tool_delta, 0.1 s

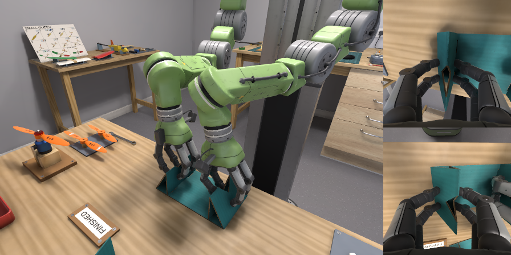R -31 380 459, 11 99 -9, 79 -14 -59, 22, tips 19 -20 145, 18 18 144, -18 18 144, -18 -21 145. L 91 389 383, 20 97 -15, -78 25 57, 24, tips 18 19 145, 18 -21 145, -18 -21 145, -18 18 145. Base. Camera 418, 0 48 88, 100 -1 0

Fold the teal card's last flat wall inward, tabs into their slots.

R494500506500500500485t500510496i500486495m500484494r500518493 L506501503499500500485t500495499i500513496m500512496r500489496 B500500500
